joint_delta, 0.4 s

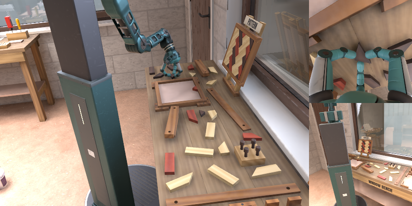R joints -12 20 70 -38 -102 -75, 473 13 806, 0 0 -100, 12 99 0, 24, tips 0 -21 136, 19 11 136, -16 9 136. Torso joints 747. Base. Camera -709 -963 1479, 63 61 -48, 66 -75 -10

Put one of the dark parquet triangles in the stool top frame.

R511485582490445459485t500502500i497498499m501499499 B500500500
